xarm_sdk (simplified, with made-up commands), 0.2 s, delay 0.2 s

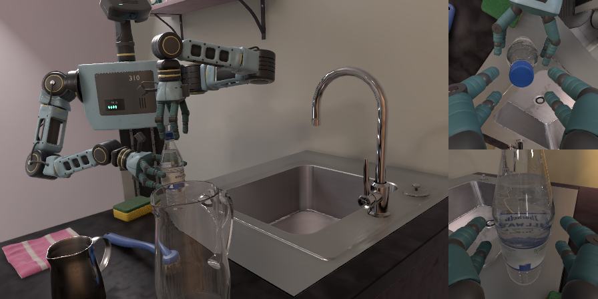R 407 171 1005, 40 88 -25, 91 -42 0, 92, tips 19 -54 131, 19 54 131, -19 53 131, -19 -53 131. L 411 190 1126, 0 0 -100, -98 21 0, 59, tips 19 38 131, 19 -37 131, -19 -38 131, -19 37 131. Camera 1386 319 1306, -97 0 -24, 2 100 -6
right.set_servo_cartesian([407.1, 170.7, 1005.3, 179.9, -75.7, 65.5])
right.set_gripper_position(698)
right.move_thumb(18.7, -54.0, 131.1)
right.move_index(18.6, 53.9, 131.1)
right.move_middle(-18.6, 53.2, 131.0)
right.move_ring(-18.6, -53.1, 131.5)
left.set_servo_cartesian([410.6, 190.3, 1126.1, -179.8, -0.2, -102.3])
left.set_gripper_position(450)
left.move_thumb(18.8, 37.9, 130.9)
left.move_index(18.6, -37.5, 131.0)
left.move_middle(-18.6, -37.8, 131.1)
left.move_ring(-18.6, 37.5, 131.2)

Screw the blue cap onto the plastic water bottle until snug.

right.set_servo_cartesian([402.0, 160.6, 1009.3, 179.9, -75.7, 65.5])
right.set_gripper_position(683)
right.move_thumb(18.7, -53.0, 131.1)
right.move_index(18.6, 53.6, 131.2)
right.move_middle(-18.6, 53.4, 130.9)
left.set_servo_cartesian([410.8, 190.5, 1133.8, -179.8, -0.2, -102.3])
left.move_thumb(18.9, 37.8, 130.8)
left.move_index(18.6, -37.7, 131.1)
left.move_middle(-18.6, -37.5, 131.1)
left.move_ring(-18.6, 37.8, 131.2)
